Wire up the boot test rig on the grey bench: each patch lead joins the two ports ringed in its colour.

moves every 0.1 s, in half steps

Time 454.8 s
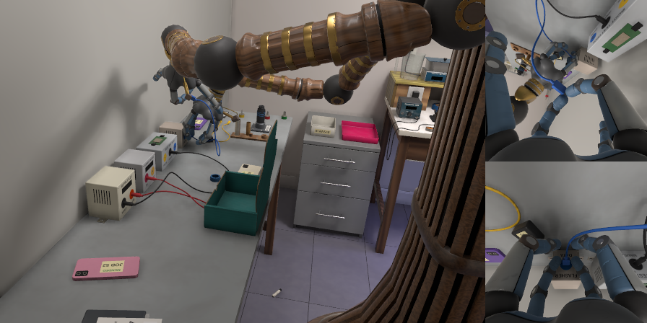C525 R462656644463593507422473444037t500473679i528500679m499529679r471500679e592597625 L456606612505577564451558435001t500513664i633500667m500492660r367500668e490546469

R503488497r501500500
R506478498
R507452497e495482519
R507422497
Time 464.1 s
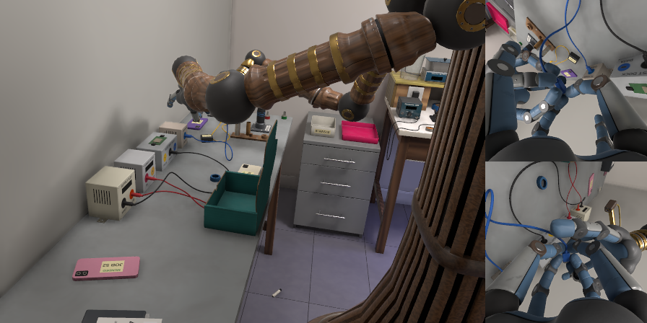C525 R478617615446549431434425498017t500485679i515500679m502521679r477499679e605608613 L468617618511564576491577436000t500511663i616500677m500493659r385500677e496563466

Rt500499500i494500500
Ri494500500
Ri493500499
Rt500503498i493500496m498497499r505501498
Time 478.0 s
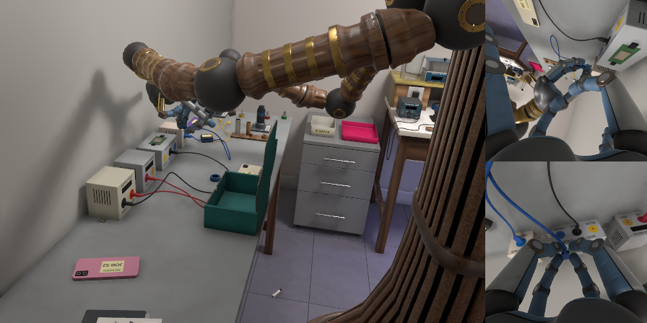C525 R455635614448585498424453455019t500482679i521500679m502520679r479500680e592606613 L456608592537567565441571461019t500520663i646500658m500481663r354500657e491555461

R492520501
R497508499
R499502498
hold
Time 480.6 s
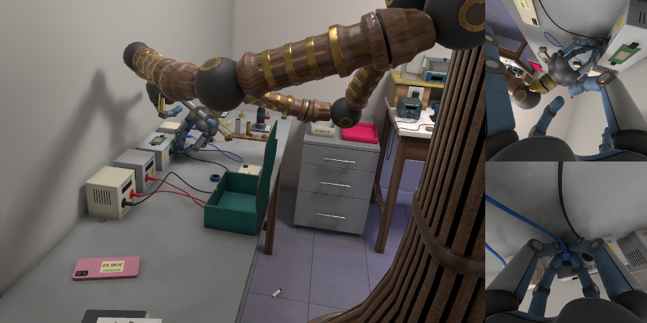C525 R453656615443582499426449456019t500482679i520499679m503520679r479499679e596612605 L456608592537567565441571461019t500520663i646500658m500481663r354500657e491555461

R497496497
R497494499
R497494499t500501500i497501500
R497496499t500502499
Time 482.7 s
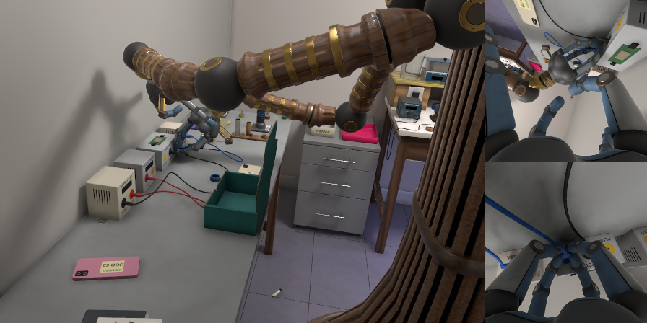C525 R451656616435576497435442451017t500484679i517501679m503520679r480499679e600614601 L456608592537567565441571461019t500520663i646500658m500481663r354500657e491555461

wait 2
R495494498
R495492498
R493492499
Re493492514
R493494499t500499499i500499499
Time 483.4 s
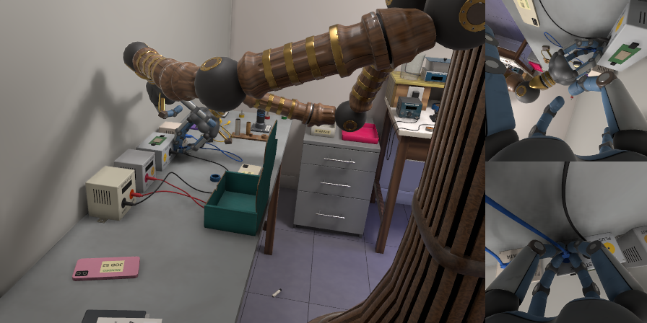C525 R451656616435576497435442451017t500484679i517501680m503520679r480498679e600613602 L456608592537567565441571461019t500520663i646500658m500481663r354500657e491555461

R496496500t500498499i501499499m495496498
R497496499t500498499
R501498497m495497499r504507498
Rt500501500i499499500m495498499r502504499
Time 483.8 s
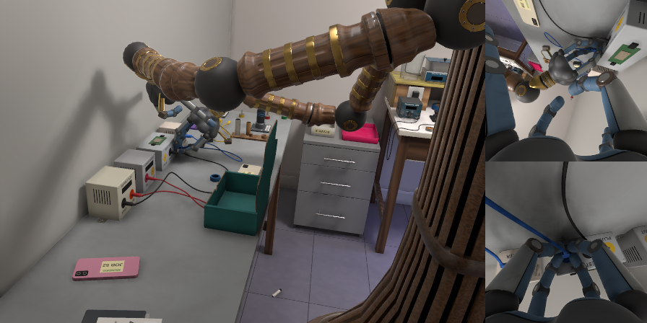C525 R451656616434575498435442451019t500481678i518500679m503519679r481498679e600613602 L456608592537567565441571461019t500520663i646500658m500481663r354500657e491555461

Rt500502500i498499500
hold
hold
Rt500496500i504500500m497502500r498503500
Rt500490500i510500500m496508500r492503500
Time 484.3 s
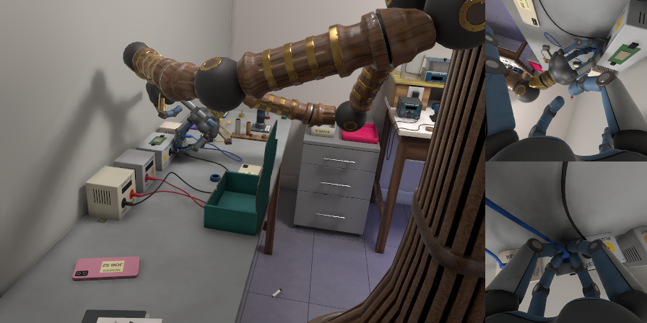C525 R451656616434575497435442451020t500480679i519500679m503520679r480497678e600614602 L456608592537567565441571461019t500520663i646500658m500481663r354500657e491555461

Rt500490500i511500499m496509499r491504500
Rt500495500i511500500m495509500r490504501
R504494498502500495500m495509501r490505502
R507496497505500487500t500501500i506500501m495509502
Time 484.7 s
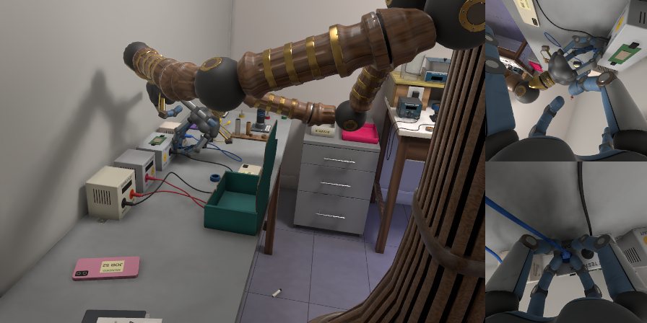C525 R452656616436577498434444450032t500473679i529500678m501525677r475500677e600613602 L456608592537567565441571461019t500520663i646500658m500481663r354500657e491555461

R511496495509500479500m496508503r492504503
R514496492510498472500i502500501m497507503
R516496491513498469500i500499501r498500502
R518496490513500469500i499499501m500500501r504498500
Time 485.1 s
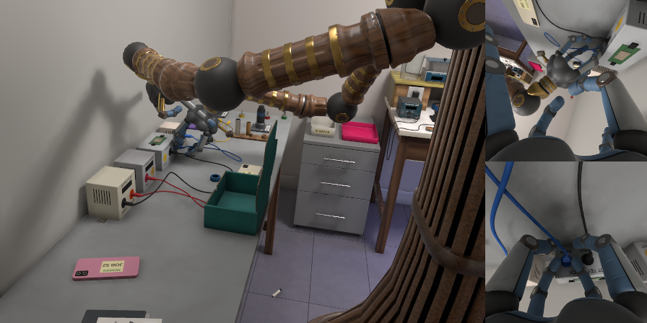C525 R455656615453588504425463446039t500473679i531500679m497532680r468503680e593608609 L456608592537567565441571461019t500520663i646500658m500481663r354500657e491555461

R516496491509500475500i498499501m502496500r505497499
R511496495506498482500i498500501m503495499r505498499
Ri497500500m502496499
R504498498501500497500m501497499
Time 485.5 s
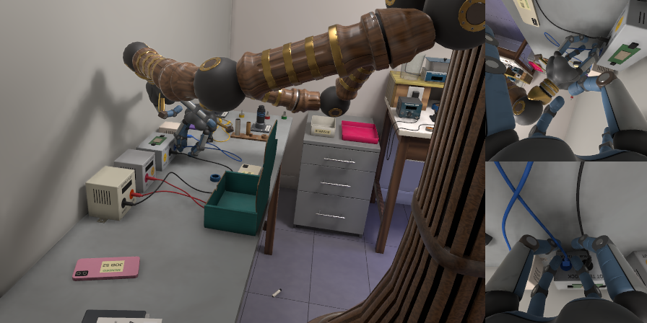C525 R457656615463593507422473444035t500473679i528500679m500528679r473500679e587605613 L456608592537567565441571461019t500520663i646500658m500481663r354500657e491555461

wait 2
Rt500503500i496500500m500497500r503500500
Rt500508500i491500500m500492500r505500500
Rt500510500i494500500m500490500r506500500
Rt500505500i494500500m500495500r506500500
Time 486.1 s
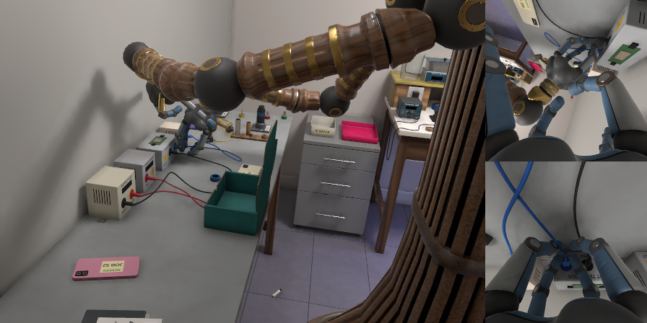C525 R457656615463593507421473444021t500480679i521500680m500521679r477500679e587604613 L456608592537567565441571461019t500520663i646500658m500481663r354500657e491555461

Rt500504500i495500500m500495500r506500500
Rt500502499i496500498m500497498r504500498
Rt500506497i491500495m500491495r508500495
Rt500501500i499500500m500499500r502500500
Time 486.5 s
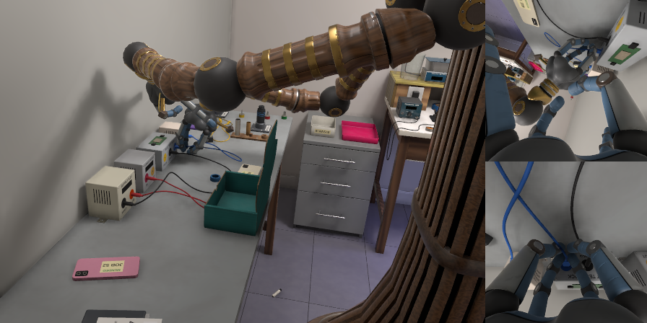C525 R457656615463593507421473444011t500485678i515500678m500516678r483500678e587604613 L456608592537567565441571461019t500520663i646500658m500481663r354500657e491555461

hold
Rt500501500i499500500m500497499r503500499
Rt500499501i501500501m500500501r501500500
R499498498i501500500
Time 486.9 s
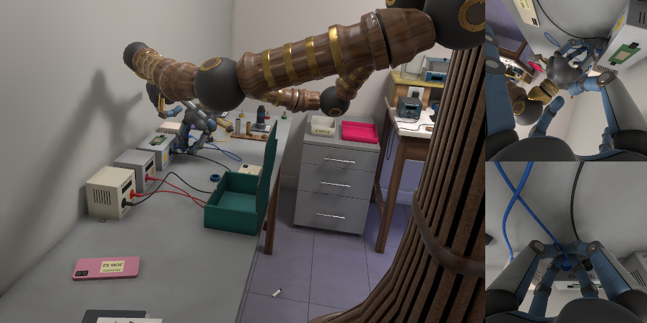C525 R457656615463593507421473444010t500486678i514500678m500516679r484500679e587604613 L456608592537567565441571461019t500520663i646500658m500481663r354500657e491555461

R497498499
R494496500r501500500
R491496499m499501500
R491498499
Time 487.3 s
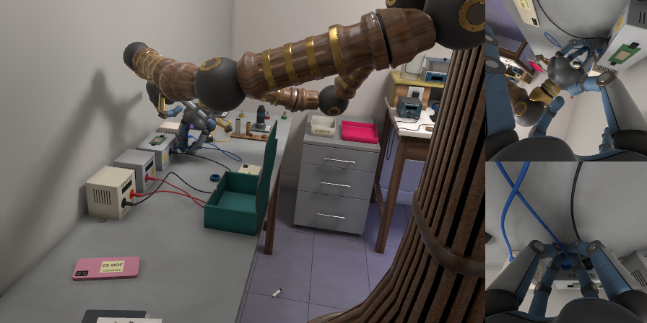C525 R456656615463593507421473444010t500484679i516500679m502514678r486498678e586604614 L456608592537567565441571461019t500520663i646500658m500481663r354500657e491555461

R491498499r499503500
R487498501m496504501r497504501
R486498502m495505502r497505502
Rm493506503r495506503
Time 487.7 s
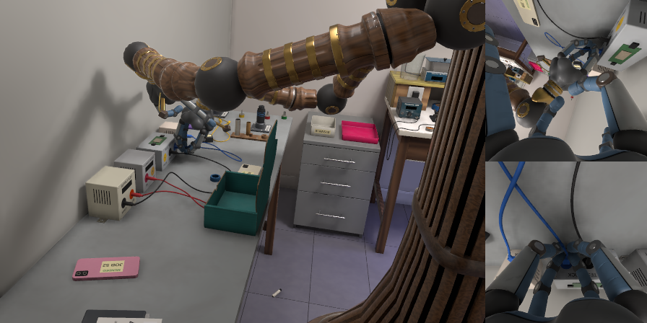C525 R454656615464593507421474444008t500484679i517499679m505512676r489496676e584603614 L456608592537567565441571461019t500520663i646500658m500481663r354500657e491555461

Ri499501500m492508504r493507504
R499500498m492509504r492508504
R506500498m491509505r491509504
R507498497m490509505r491510504
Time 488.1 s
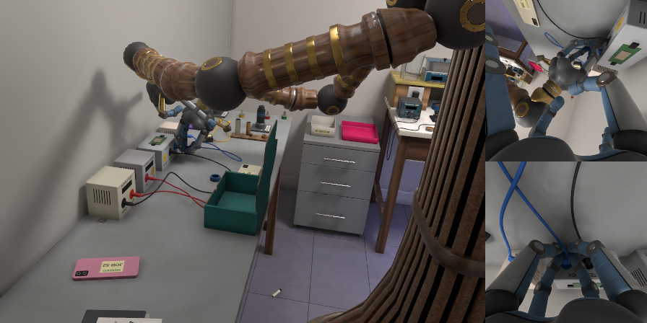C525 R455656615463593507421473444011t500484679i516500679m503514677r487498678e585603614 L456608592537567565441571461019t500520663i646500658m500481663r354500657e491555461

R507498497m490509504e500496506
Rm491508503r492508503
Rr494507502
Rm492506502
R497498499m493506502
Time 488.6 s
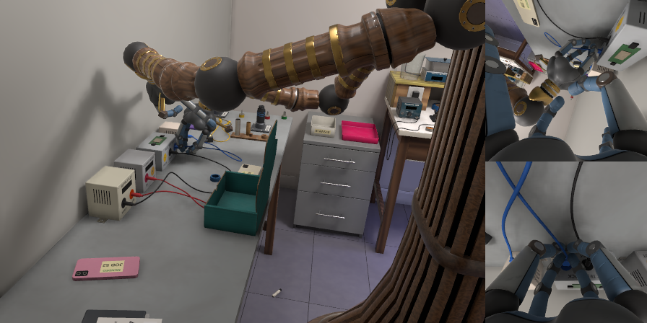C525 R457656615464593507421474444014t500484679i516500679m499517679r483501679e586603614 L456608592537567565441571461019t500520663i646500658m500481663r354500657e491555461

Rt500498499i503500500m493508502r492506502
Rt500492500i508500500m493515502r486506502 Lt500498499i499500501m500503498r502500501
Rt500489500i511500500m494519501r481505501 Lt500499500i500500499m500501500r501500500
Rm494521502r480505502 Lt500498499i499500500m500503499r501500501
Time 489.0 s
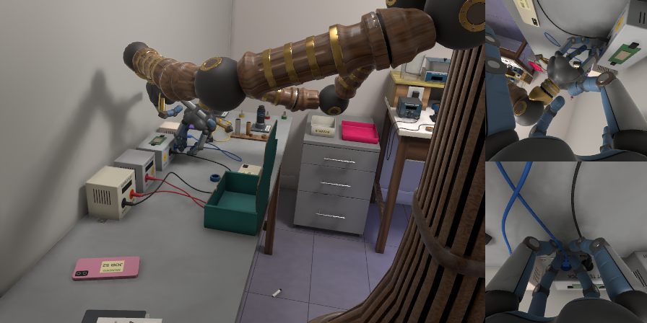C525 R457656615463593507421473444030t500475679i523500679m498525678r474503678e586603614 L456608592537567565441571461016t500518662i644500659m500482662r356500658e491555461

Rm495518502r482504502 Lt500497498i497500503m500505497r504500504
Rm500506501r497498500 Lt500500501i505500496m500499501r499500499
Rm503495500r507495499 Lt500501501i505500496r499500499
Rm503494500r509495499
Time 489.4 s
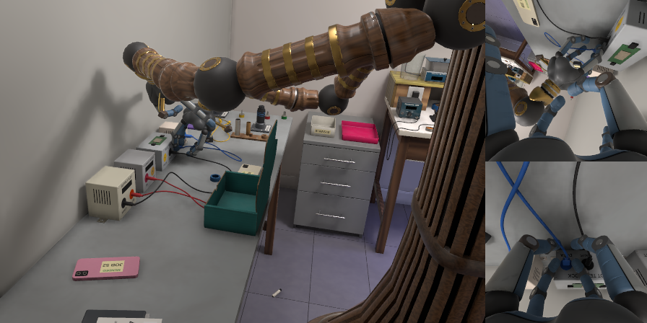C525 R456656615463593507422473444042t500473679i527500679m496534680r467502679e586603614 L456608592537567565441571461016t500518663i645500659m500483662r355500658e491555461

Rm504493499r507497499
Rm503495499 Li501500499
R503496497
R506488498
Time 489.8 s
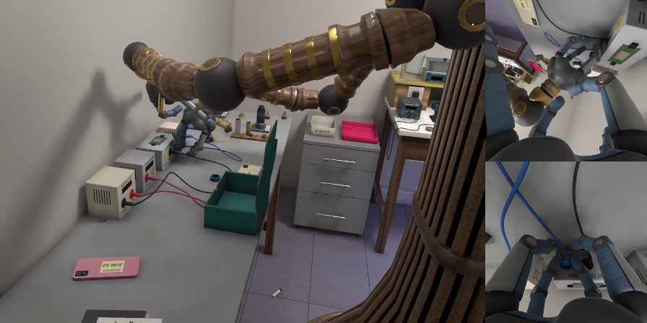C525 R456655615463593507421473444036t500473679i527500679m499528679r472500679e586603614 L456608592537567565441571461017t500518663i646500658m500482663r354500658e491555461

R507476497 L503500497501502502500
R511450495 L503508486495510509500
R519428494498500501500 L504520472490520517500
R538418488488500503500 L506534456484532530500
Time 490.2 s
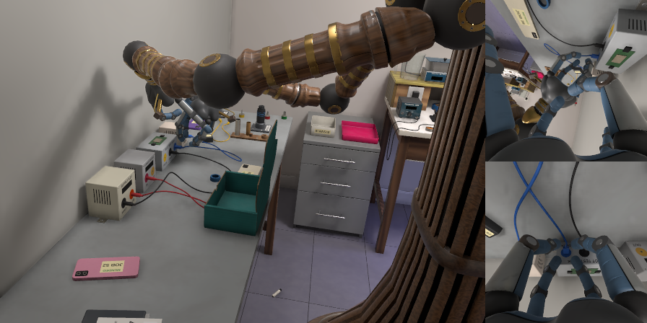C525 R459644614462592506422472445035t500473679i527500679m500527679r472500679e587603616 L456612588537573557430563465017t500518663i646500658m500482663r354500658e491554462

R555418481478500505500 L509548444477544540500
R564416478470500506500e542512498 L511552437475550543500e490466513
R566414477464500508500e543512495 L510552435473550544500
R558410478458500509500e532510493 L507554434473548544500
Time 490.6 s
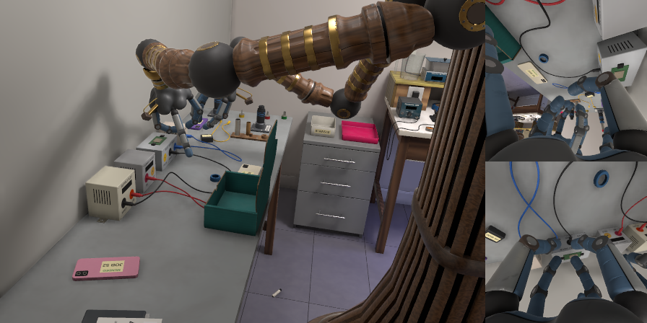C525 R473625609456589485424454454035t500473679i527500679m500527679r472500679e597606614 L457625573526592530406530487017t500518663i646500658m500482663r354500658e488548461

R545404479454500510500e517504499 L510556435473550544500
R522398480453500511500e500494511 L511556437473550544500
R500396485451500512500e485484521 L510554440475546543500
R478398490453500511500e472474531 L508542451480536534500
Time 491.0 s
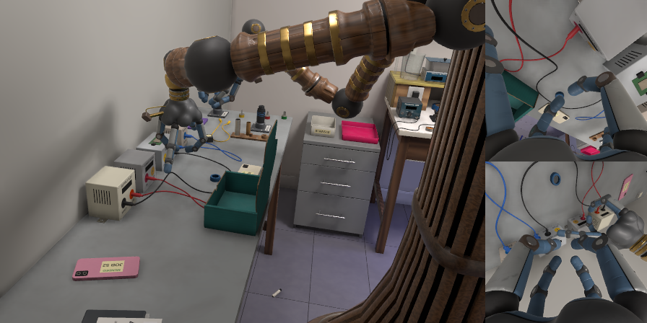C525 R476603604449574457428435474035t500473679i527500679m500527679r472500679e599606615 L458638559500600506402499520017t500518663i646500657m500482663r354500658e486545457

R463404494454500510500e464472532 L508528466485526521500
R464426496464500508500e467476525 L506512482491514510500
R471450497477500507500 L501502493
R483472496487500505500
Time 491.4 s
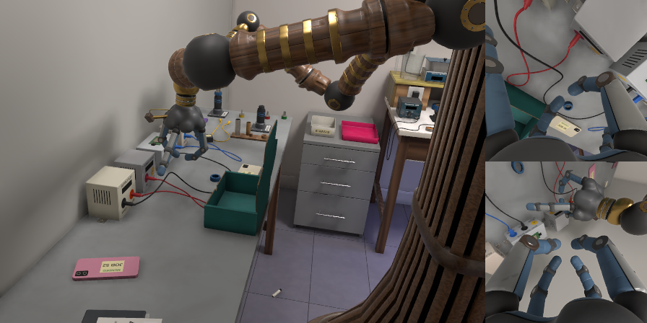C525 R468588604445560442432428489035t500473679i527500679m500527679r472500679e593601621 L458640556493600501405493529017t500518663i646500657m500482663r354500658e486543457

R494486496
R501494497496502502500
hold
hold
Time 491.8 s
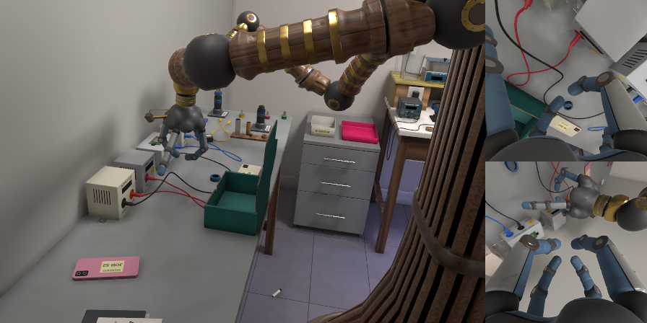C525 R468587604444558441432427492035t500473679i527500679m500527679r472500679e592601620 L458640556494600501405494529017t500518663i646500657m500482663r354500658e486543457

hold
hold
hold
L504498498
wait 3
B500499500
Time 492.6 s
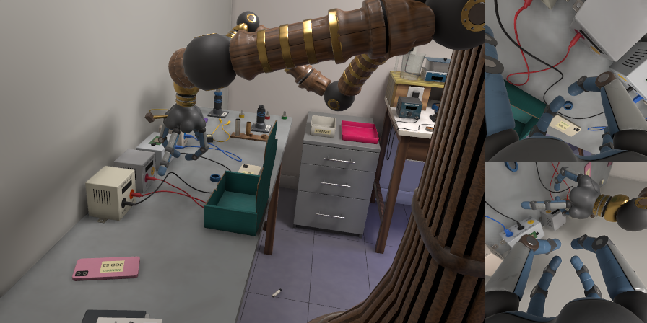C525 R468587604444558441432427492035t500473679i527500679m500527679r472500679e592601620 L458640556494600501405494529017t500518663i646500657m500482663r354500658e486543457

B500496500
B500491500
B500486500
B499481500
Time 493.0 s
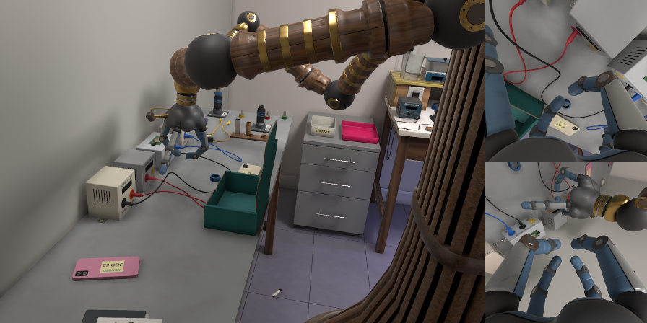C525 R468587607444558441432427491035t500473679i527500679m500527679r472500679e593601624 L459640560494600501405494529017t500518663i646500657m500482663r354500658e487543461

L503500501 B499476500
L502498499501500502500 B499472500
B499468501
B499464501
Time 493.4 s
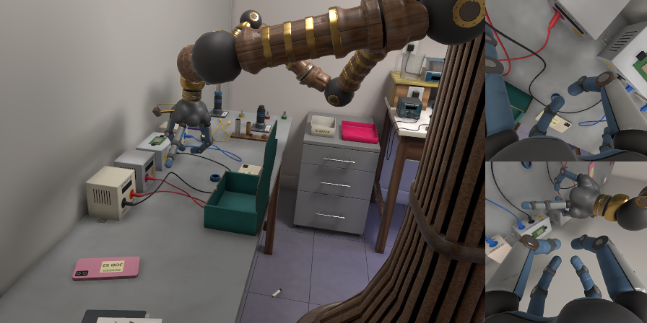C525 R471587619444558441432427492035t500473679i527500679m500527679r472500679e596601636 L461640572493600502405493529017t500518663i646500657m500482663r354500658e489543472

B500461500
B499457500
B499453500
B499450500
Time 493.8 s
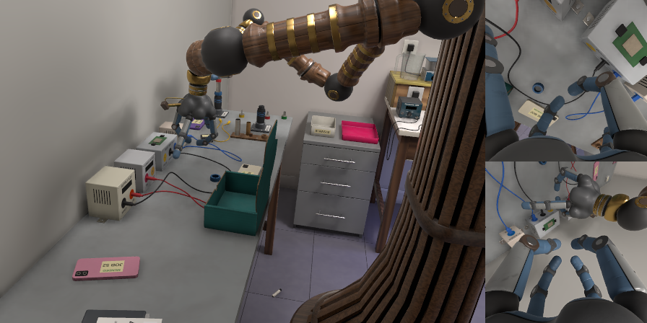C525 R474587637445558441432427491035t500473679i527500679m500527679r472500679e599601654 L465640590493600502404493529017t500518663i646500657m500482663r354500658e493543491

B499448500
B498446500
B498444500
B499442500
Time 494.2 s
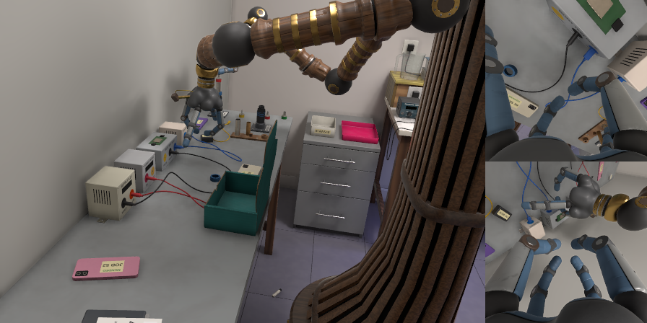C525 R479587661445558441432427491035t500473679i527500679m500527679r472500679e604601677 L470640613493600502405493529017t500518663i646500657m500482663r354500658e498543514

B499441500
B499440500
B498439500
B498439500
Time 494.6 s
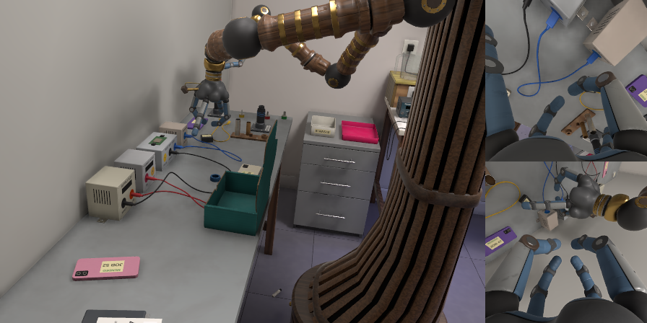C525 R484588687445558441432427491035t500473679i527500679m500527679r472500679e609601704 L475641640493600502404493529017t500518663i646500657m500482663r354500658e503543540

B498440500
B499440500
B499441501
B499443501
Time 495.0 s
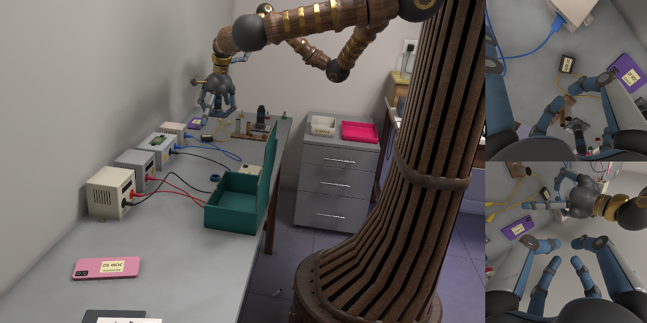C525 R490587713445558440432427491035t500473679i527500679m500527679r472500679e614601730 L480640666493600502404493529017t500518663i646500657m500482663r354500658e508543566

B498444500
L503498497 B499446500
B499449500
B499452500
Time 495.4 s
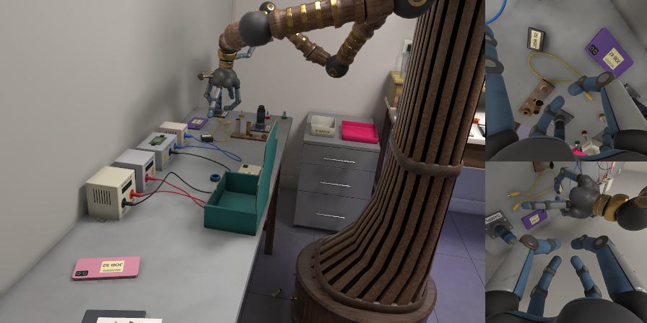C525 R494587736445558440432427491035t500473679i527500679m500527679r472500679e619601753 L485640689493600502404493529017t500518663i646500657m500482663r354500658e513543589

B499455500
B499458500
B499462500
B499465500
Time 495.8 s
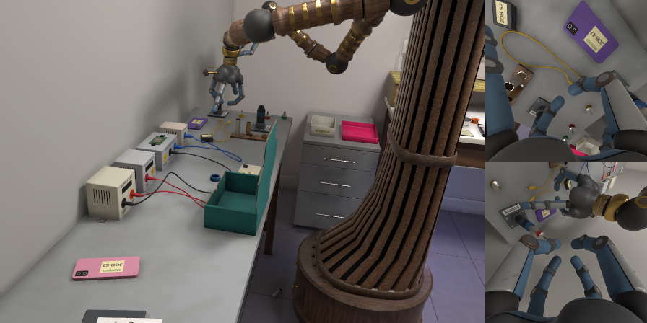C525 R498587755445558440432427491035t500473679i527500679m500527679r472500679e622601772 L488641708493600501404493529017t500518663i646500657m500482663r354500658e517543608

B499469500
B499474500
B500479500
B500483500
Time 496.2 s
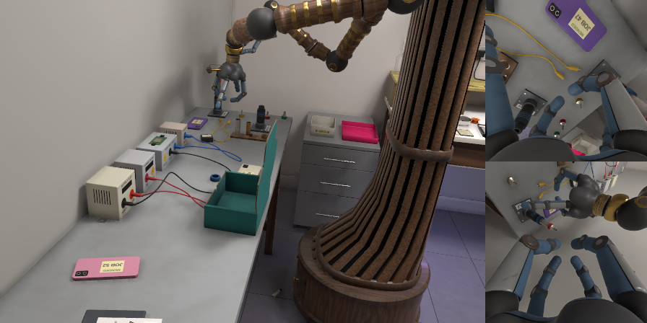C525 R500587767445558440432427491035t500473679i527500679m500527679r472500679e625601783 L491640719493600501404493529017t500518663i646500657m500482663r354500658e519543619

B500488501
B500492500
hold
hold
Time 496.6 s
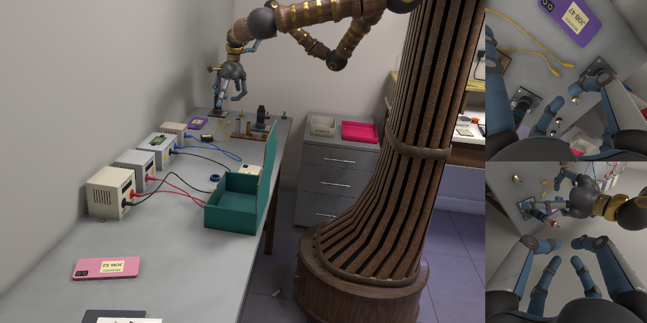C525 R501587770445558440432427491035t500473679i527500679m500527679r472500679e625601787 L491641723493600502404493529017t500518663i646500657m500482663r354500658e520543623

hold
hold
hold
hold
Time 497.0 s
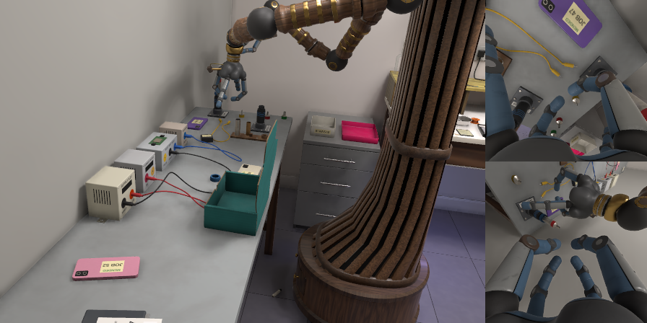C525 R501587770445558440432427491035t500473679i527500679m500527679r472500679e625601787 L491640723493600502404493529017t500518663i646500657m500482663r354500658e520543623

L503512497
L506530493501498502500
L508550492501494502500
L510564492501494502500
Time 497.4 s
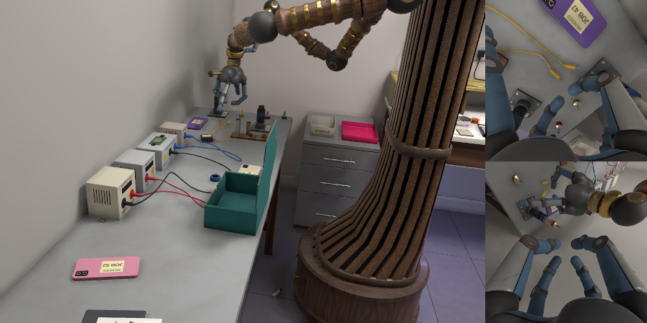C525 R501587770445558440432427491035t500473679i527500679m500527679r472500679e625601787 L492647722493600501404492527017t500518663i646500657m500482663r354500658e521547623

L512570493502494504500e515536511
L512568493502494504500e515534511
L507556495e515532511
L504544494e514526512
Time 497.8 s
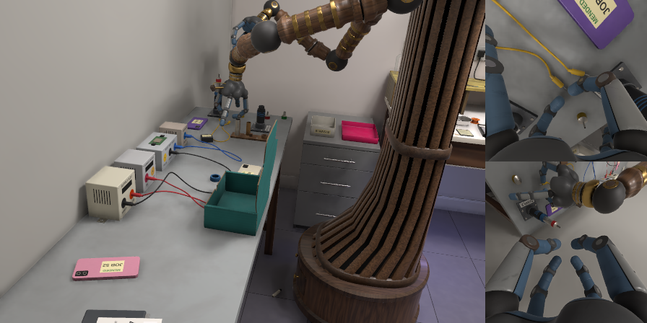C525 R501587770445558440432427491035t500473679i527500679m500527679r472500679e625601787 L494662721491600502403491523017t500518663i646500658m500482663r354500658e524555625

L503526497
L501516497
L501506497
hold
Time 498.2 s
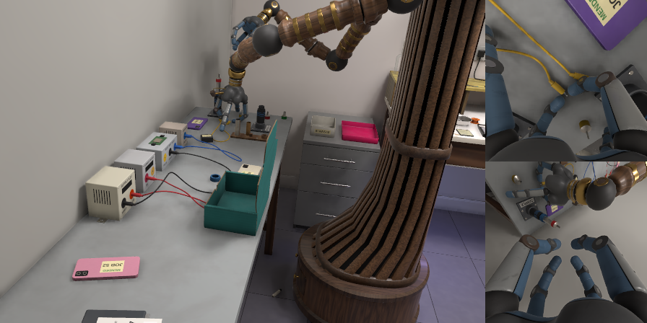C525 R501587770445558440432427491035t500473679i527500679m500527679r472500679e625601787 L494667721491600502403491523017t500518663i646500657m500482662r354500658e525557626

hold
Lt500497500m500502500
Lt500495500m500504500
hold
Lt500495500m500504500
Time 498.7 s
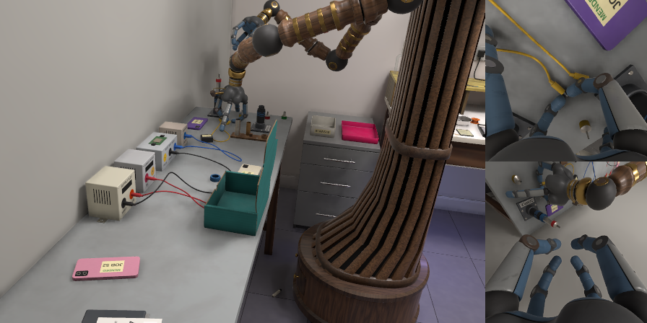C525 R501587770445558440432427491035t500473679i527500679m500527679r472500679e625601787 L494667721491600502403491523009t500514663i646500657m500485662r354500658e525557626

Lt500495500m500504500
Lt500495500m500504500
Lt500495500m500504500
Lt500496500m500505500
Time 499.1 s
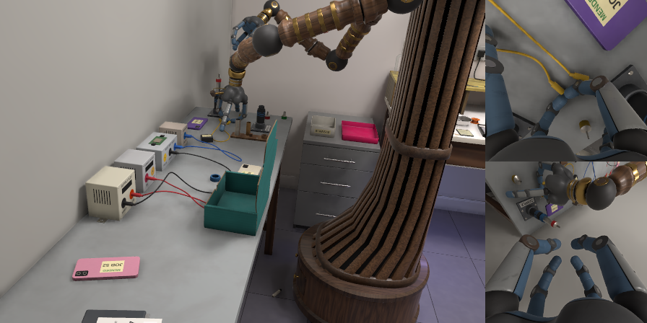C525 R501587770445558440432427491035t500473679i527500679m500527679r472500679e625601787 L494667721491600502403491523000t500508663i646500657m500489663r354500658e525557626

Lt500501500m500502500
Lt500498497i498500502m500505496r502500502
Li496500503r505500504
Lt500495497i496500504m500505496r506500505
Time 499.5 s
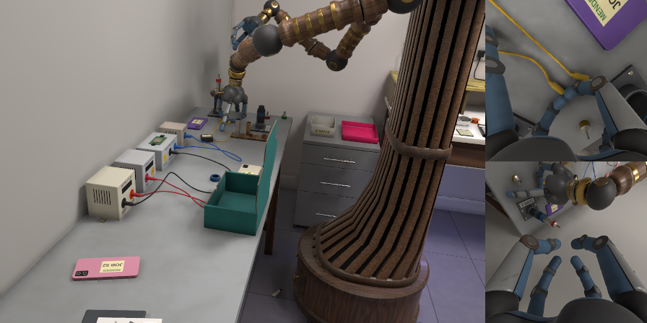C525 R501587770445558440432427491035t500473679i527500679m500527679r472500679e625601787 L494667721491600502403491523000t500508662i644500659m500492662r356500659e525557626

Li496500503m500503498r506500505
Li495500504m500504498r504500504
Lm500505497r505500503
L504494498t500496497i494500504m500506495
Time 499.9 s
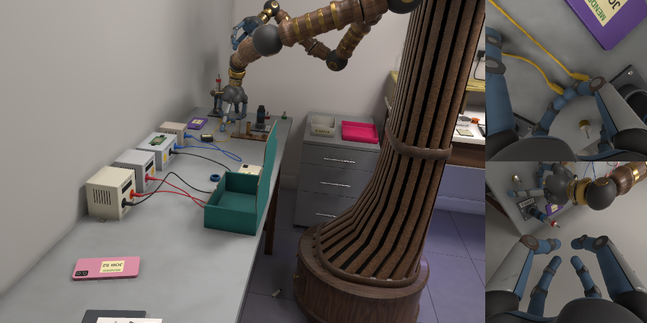C525 R501587770445558440432427491035t500473679i527500679m500527679r472500679e625601787 L494666721491600502403491523000t500507662i639500663m500491662r362500665e525557626

L502486499t500495497i495500504m500507495r502500501
L501468497t500495496i495500504m500508494r504500503
L501454497i495500503m500509494r504500503
L501456497t500494496i495500503m500510493r507500505
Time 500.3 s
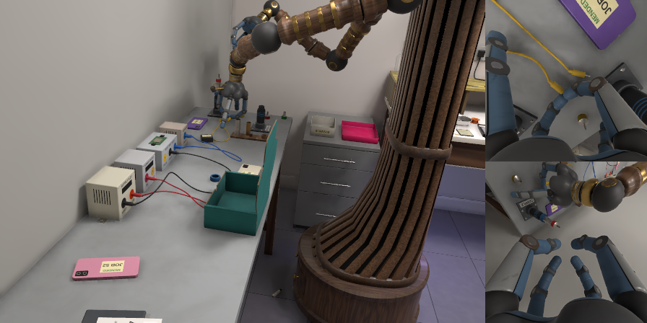C525 R501587770445558440432427491035t500473679i527500679m500527679r472500679e625601787 L494660721490600502403490523000t500506662i633500668m500491662r367500667e524554624

L503466497t500495496i494500504m500508494r508500505
L502480499i492500505r508500505
Li492500505r508500505
Lr508500504
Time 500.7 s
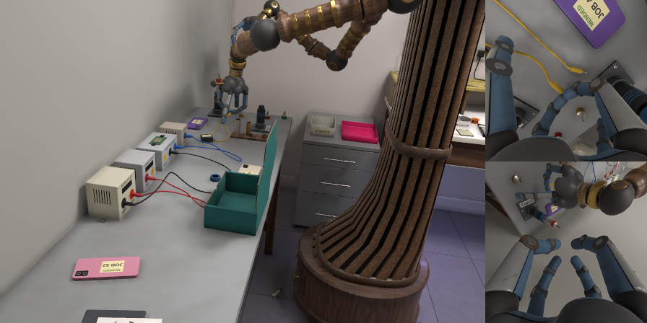C525 R501587770445558440432427491035t500473679i527500679m500527679r472500679e625601787 L494656721491600502403490523000t500506663i624500673m500491663r376500673e523552623

Li495500502
Rt500503500i497500500m500498500r502500500 L502496495
Rt500503499i497500499m500497499r503500499 L500480485502496499500i497500501r504500501e493488488
Rt500506497i491500496m500491496r508500496 L495460472505494496500i496500502r503500501
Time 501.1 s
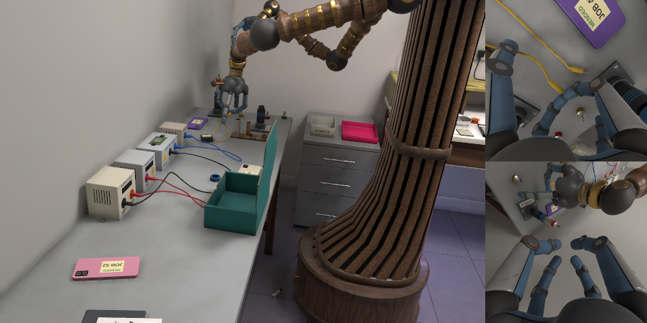C525 R501588770445558440432427491032t500475679i525500679m500526679r474500678e625601787 L494654720491600502403491522000t500506663i619500675m500491663r382500676e522551621

Rt500501500i499500500m500499500r501500500 L492436456506490493500m500509492
Rt500504499i494500498m500495498r505500498 L490420444509486490500
Rt500507497i491500495m500491496r509500496 L484416442511480485500e489474420
R501498493t500499500i502500501m500502501r498500501 L483418442514474481500t500493495m500511491e494480422
